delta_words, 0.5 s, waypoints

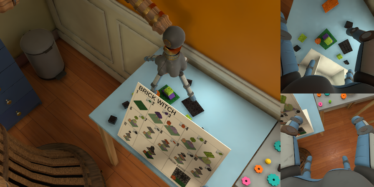R 169 962 93, 45 87 20, -15 29 -94, 195, tips 0 -110 179, 109 0 179, 0 109 179, -109 0 179. L 106 1068 700, 0 100 0, 73 0 68, 158, tips 0 91 179, 146 0 158, 0 -87 179, -143 0 160. Base. Camera 1198, -2 86 51, 100 2 0

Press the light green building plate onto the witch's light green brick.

R right 0 tipaway 0 L left 39 down 17 away 2 ccw 42 close 36t500485500i500500500m500523500r497500497 B500500500
